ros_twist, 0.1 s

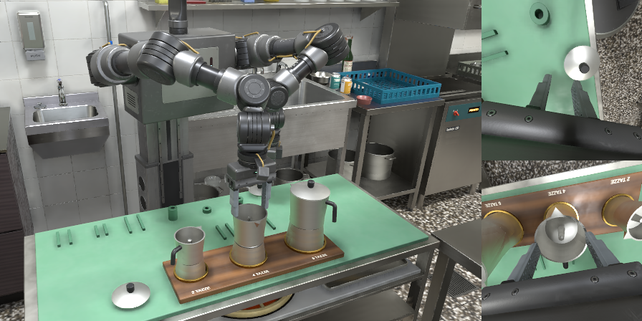R 654 -117 182, 0 0 -100, -10 -99 0, 75. L 404 127 89, 0 -1 -100, -79 61 0, 34. Base. Camera 1397 -662 727, -75 52 -41, 56 83 3

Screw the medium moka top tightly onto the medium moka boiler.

right_twist: {linear: {x: 0.000, y: 0.000, z: 0.000}, angular: {x: 0.00, y: 0.00, z: 1.99}}
right_gripper: {position: 0.075}
left_twist: {linear: {x: 0.000, y: 0.000, z: 0.000}, angular: {x: 0.00, y: 0.00, z: 0.00}}
left_gripper: {position: 0.034}
cmd_vel: {linear: {x: 0.000, y: 0.000}, angular: {z: 0.00}}
